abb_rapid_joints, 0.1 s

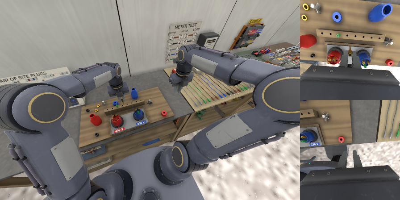R joints 11 1 8 101 -21 78 1, 370 -313 249, 0 0 -100, 0 -100 0, 17. L joints -39 40 -14 81 -9 69 32, 482 6 173, 0 0 -100, 0 -100 0, 11. Torso joints 530. Base. Camera 44 -27 677, 58 -21 -78, -34 -94 0
T_ROB_R: MoveAbsJ [11.3,0.6,8.0,101.0,-20.5,78.1,0.9], vmax, fine, tool0;
T_ROB_R: g_MoveTo 16.7;
T_ROB_L: MoveAbsJ [-38.9,40.5,-13.8,81.3,-9.5,68.5,31.9], vmax, fine, tool0;
T_ROB_L: g_MoveTo 10.7;
Set_torso [530.2];
Set_base [0.0,0.0,0.0];

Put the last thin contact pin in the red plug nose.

T_ROB_L: MoveAbsJ [-40.7,32.1,-14.5,89.6,-10.8,68.8,32.8], vmax, fine, tool0;
T_ROB_L: g_MoveTo 0.0;
Set_base [-0.1,-0.1,0.0];
